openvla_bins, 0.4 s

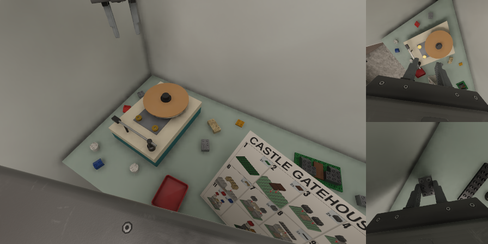R 736 201 561, 20 51 84, 27 79 -55, 30. L -147 -239 436, 0 57 82, 95 -26 18, 42. Base. Camera 626, 0 -57 -82

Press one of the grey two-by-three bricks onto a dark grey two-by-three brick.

66 116 123 127 158 170 1 128 128 128 128 128 128 98 128 128 128
